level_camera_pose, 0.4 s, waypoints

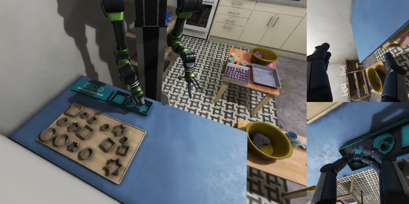R -89 723 584, 0 100 0, -75 0 66, 16, tips 0 -16 144, 12 18 147, -12 14 145. L 277 671 645, 17 32 -93, -6 95 31, 126, tips 0 75 145, 12 -74 147, -12 -74 147. Base. Camera 1612, 1 77 64, 100 -1 0
R478681396500600500425500566016t500500500i500500500m500500500 L569668411517532407494595531126t500500500i500500500m500500500 B500500500

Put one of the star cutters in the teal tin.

R487687404501600500425500566001t500503499i500494498m500499500
